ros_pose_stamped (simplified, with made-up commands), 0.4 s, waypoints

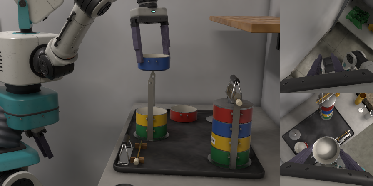R 311 -435 1106, -1 -18 -98, -100 9 -1, 111. L 211 158 589, 29 -21 -93, -6 -98 21, 40. Base. Camera -541 -1242 1265, 68 70 -24, 72 -70 0
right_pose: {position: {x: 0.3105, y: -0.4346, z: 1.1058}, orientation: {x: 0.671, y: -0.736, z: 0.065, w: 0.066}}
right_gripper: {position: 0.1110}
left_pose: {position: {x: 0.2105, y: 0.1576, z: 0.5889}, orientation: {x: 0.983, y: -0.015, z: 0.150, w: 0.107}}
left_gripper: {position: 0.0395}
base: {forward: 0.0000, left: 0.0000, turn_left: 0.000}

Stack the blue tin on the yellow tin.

right_pose: {position: {x: 0.3068, y: -0.4297, z: 1.0074}, orientation: {x: 0.674, y: -0.733, z: 0.062, w: 0.065}}
right_gripper: {position: 0.1009}
left_pose: {position: {x: 0.2106, y: 0.1577, z: 0.5889}, orientation: {x: 0.983, y: -0.015, z: 0.150, w: 0.108}}
base: {forward: 0.0002, left: 0.0000, turn_left: 0.000}
